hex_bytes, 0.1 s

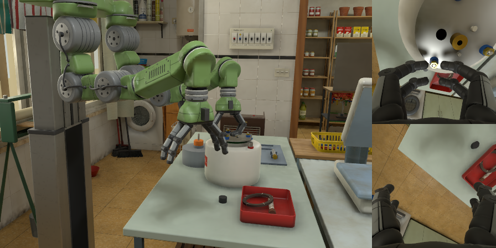R 28 275 870, 0 100 1, 87 0 50, 126, tips 19 -85 140, 18 85 140, -18 85 140, -18 -85 140. L 161 314 1224, 2 98 -19, 99 0 10, 20, tips 19 18 131, 18 -18 131, -18 -18 131, -18 18 131. Base. Camera 503, 0 21 98, 100 -1 0

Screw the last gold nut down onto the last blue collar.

8008008008008008000008008008008008008008008008008008008008048327FD7827FD575D69800800800800800800800800800800800800800800800
